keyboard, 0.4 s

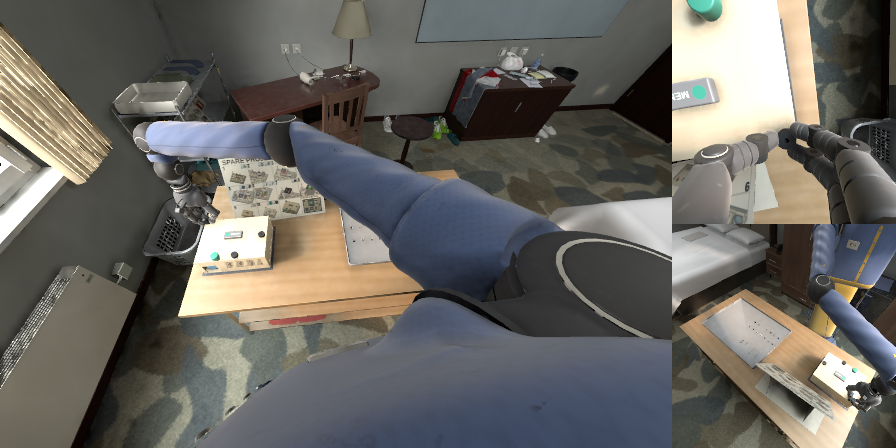R -528 727 569, 0 100 0, -99 0 12, 11, tips 0 -17 176, 15 16 177, -15 16 177. Base. Head -26 53. Camera 1649, 0 80 60, 100 0 0

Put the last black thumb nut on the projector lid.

> a1 s1 e40 x11
